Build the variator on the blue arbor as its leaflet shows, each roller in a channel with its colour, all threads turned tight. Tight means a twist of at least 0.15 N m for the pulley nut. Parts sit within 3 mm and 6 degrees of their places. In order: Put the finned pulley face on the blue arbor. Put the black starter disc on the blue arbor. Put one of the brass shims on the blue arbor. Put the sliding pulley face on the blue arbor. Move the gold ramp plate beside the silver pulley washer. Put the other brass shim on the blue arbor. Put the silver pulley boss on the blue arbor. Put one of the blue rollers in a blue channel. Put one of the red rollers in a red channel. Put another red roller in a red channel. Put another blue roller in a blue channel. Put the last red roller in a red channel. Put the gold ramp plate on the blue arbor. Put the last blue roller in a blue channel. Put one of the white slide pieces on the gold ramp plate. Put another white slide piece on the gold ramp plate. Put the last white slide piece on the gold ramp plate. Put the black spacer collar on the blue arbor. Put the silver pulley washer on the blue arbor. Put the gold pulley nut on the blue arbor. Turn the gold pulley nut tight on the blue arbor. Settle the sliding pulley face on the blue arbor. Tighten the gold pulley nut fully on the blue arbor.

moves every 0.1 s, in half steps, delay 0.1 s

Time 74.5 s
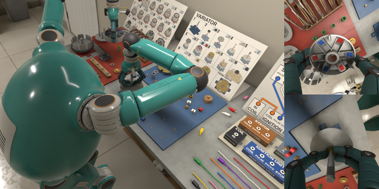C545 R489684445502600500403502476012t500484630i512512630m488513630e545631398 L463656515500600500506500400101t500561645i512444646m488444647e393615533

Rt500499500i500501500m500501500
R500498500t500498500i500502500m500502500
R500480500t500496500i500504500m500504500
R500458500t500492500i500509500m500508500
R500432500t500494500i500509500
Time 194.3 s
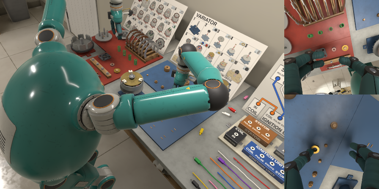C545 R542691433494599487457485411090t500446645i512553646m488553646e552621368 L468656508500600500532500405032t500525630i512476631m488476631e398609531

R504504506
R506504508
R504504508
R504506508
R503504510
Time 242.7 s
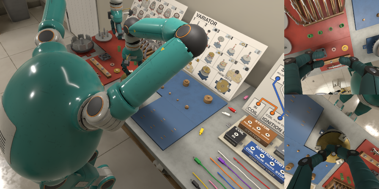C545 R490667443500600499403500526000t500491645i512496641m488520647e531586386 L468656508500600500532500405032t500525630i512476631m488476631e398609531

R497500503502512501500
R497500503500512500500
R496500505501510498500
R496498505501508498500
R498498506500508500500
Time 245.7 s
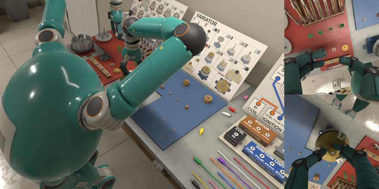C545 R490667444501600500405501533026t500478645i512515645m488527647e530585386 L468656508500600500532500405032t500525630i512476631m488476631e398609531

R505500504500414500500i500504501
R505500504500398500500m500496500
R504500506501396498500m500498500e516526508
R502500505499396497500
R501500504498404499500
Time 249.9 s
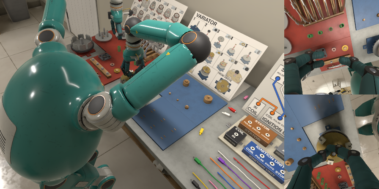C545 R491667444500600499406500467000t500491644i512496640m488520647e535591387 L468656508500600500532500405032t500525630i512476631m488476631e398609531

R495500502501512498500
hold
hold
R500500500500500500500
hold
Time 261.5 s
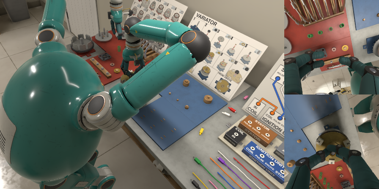C545 R491667444500600500404500470001t500489642i512497639m488517647e535591387 L468656508500600500532500405032t500525630i512476631m488476631e398609531

R498502499500516500500t500522488i500495498
R498502499500530500500
R498504499500532500500
R498504499500530500500
R498504499500524500500
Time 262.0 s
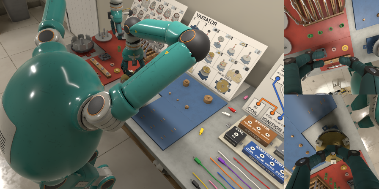C545 R490667444500600500401500487000t500489642i512496639m488517647e534590387 L468656508500600500532500405032t500525630i512476631m488476631e398609531

R498504499500518500500
hold
hold
R500500500500500500500i500495497m500468485
hold
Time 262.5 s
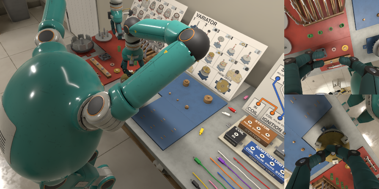C545 R490667444500600500400500499000t500489642i512496639m488517647e533589386 L468656508500600500532500405032t500525630i512476631m488476631e398609531

hold
hold
Rt500519489m500471486
hold
Rt500515493i500495498m500477491
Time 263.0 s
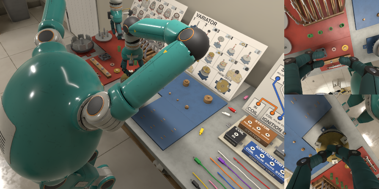C545 R490666443501600500400501499000t500493640i512497640m488516648e533589386 L468656508500600500532500405032t500525630i512476631m488476631e398609531

R501506503t500504498i500499500m500492498
R501508503t500498500i500502500m500501500
Rt500496500i500503500m500502499
Rt500495500i500504500m500503499
Rt500493501i500505501m500504499
R501504503t500479504i500522505m500510499
R501486503t500465505i500527506m500517499
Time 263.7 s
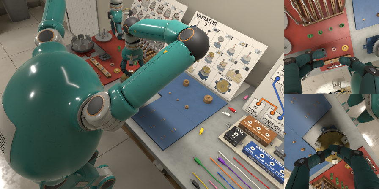C545 R490667444500600500400500499006t500489640i512502640m488521647e533589386 L468656508500600500532500405032t500525630i512476631m488476631e398609531

R504464499t500467504i500532505m500516499
R525454483500498500500t500485502i500522503
R551460463498494499500t500498501
R577474448498492499500t500504500i500506500m500502500
R590490440499492502500t500503500i500503500
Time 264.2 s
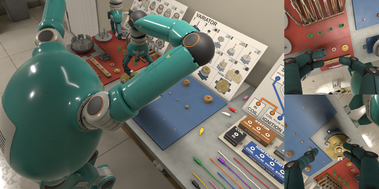C545 R498658439500600499400500496062t500458645i512536647m488538646e535588378 L468656508500600500532500405032t500525630i512476631m488476631e398609531

R596496436500492500500i500501500
R598498437498492499500e519528403
R596498436498492499500e509526408
R596498438498494499500
R590498440499494497500
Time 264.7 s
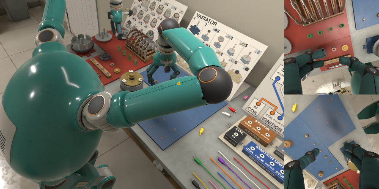C545 R523657421499600499401499489061t500460645i512538646m488538647e542596352 L468656508500600500532500405032t500525630i512476631m488476631e398609531

R582498446499492497500
R563500458498492499500
R541502472498494499500
R522502486
hold
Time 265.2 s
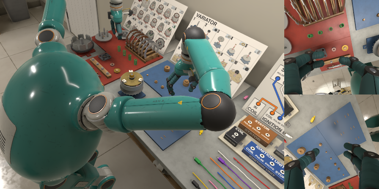C545 R540657410499600499401499483061t500460645i512538646m488538647e541603337 L468656508500600500532500405032t500525630i512476631m488476631e398609531

hold
hold
hold
hold
hold
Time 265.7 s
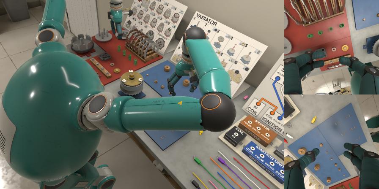C545 R540657410500600498401500483061t500460645i512538646m488538647e541603336 L468656508500600500532500405032t500525630i512476631m488476631e398609531

hold
hold
hold
hold
hold
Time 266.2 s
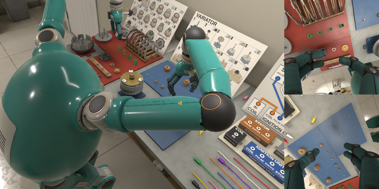C545 R540657410500600498401500483061t500460645i512538646m488538647e541603336 L468656508500600500532500405032t500525630i512476631m488476631e398609531

done
